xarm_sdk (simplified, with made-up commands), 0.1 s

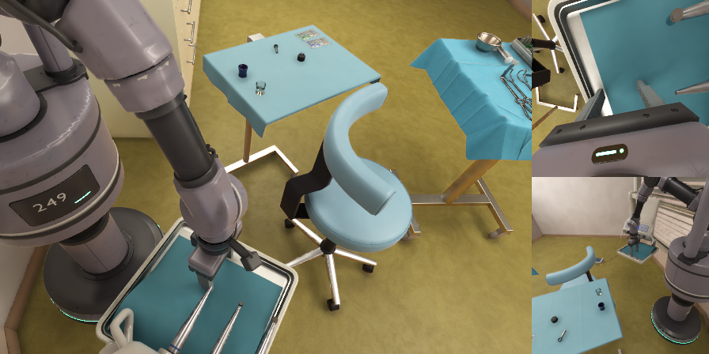R 461 154 15, 0 0 -100, 33 -94 0, 70. Camera 653 9 665, -36 48 -80, 70 70 11
arm.set_servo_cartesian([460.6, 153.8, 14.9, 180.0, 0.0, 19.4])
arm.set_gripper_position(540)

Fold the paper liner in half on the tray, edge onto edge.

arm.set_servo_cartesian([459.5, 155.2, 11.0, 179.1, 0.0, 19.4])
arm.set_gripper_position(509)
